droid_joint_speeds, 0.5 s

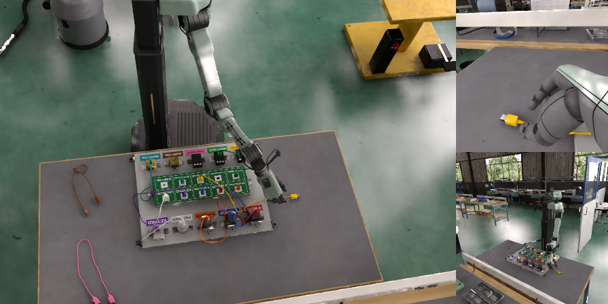R joints 66 37 74 17 -63 31, 489 -665 843, 61 5 -79, 8 -100 0, 15, tips 19 32 148, 20 80 150, 8 52 89, -14 48 80. Torso joints 513. Base. Camera 49 -1500 2754, 9 48 -87, 100 -4 8

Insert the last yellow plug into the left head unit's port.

[-0.08, 0.03, -0.17, -0.01, 0.16, 0.02, 0.87, 0.000, 0.000, 0.000, 0.000, 0.000, 0.000, 0.000, 0.000, 0.000, 0.000, 0.000, 0.000, 0.000, 0.000, 0.000, 0.000]
